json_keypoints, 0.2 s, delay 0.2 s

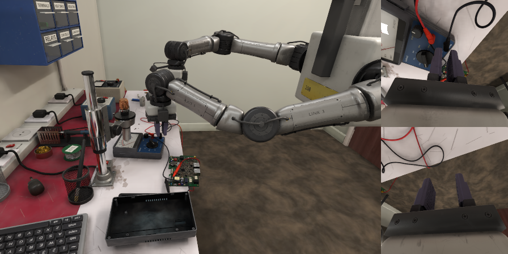R 611 -186 125, 0 5 -100, -17 -98 -5, 40. L 675 43 64, 0 0 -100, -98 -21 0, 13. Base. Camera 671 746 438, -13 -88 -45, -99 12 5
{"right": {"points": [610.2, -192.6, 244.7, 615.8, -156.9, 126.5, 605.4, -215.5, 123.3]}, "left": {"points": [674.4, 42.9, 183.8, 658.9, 39.7, 63.8, 690.7, 46.6, 63.9]}, "base": [0.0, 0.0, 0.000]}

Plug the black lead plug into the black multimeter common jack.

{"right": {"points": [610.2, -192.7, 244.7, 615.8, -157.0, 126.5, 605.4, -215.5, 123.3]}, "left": {"points": [674.1, 42.8, 183.4, 664.7, 40.9, 63.4, 684.3, 45.1, 63.4]}}
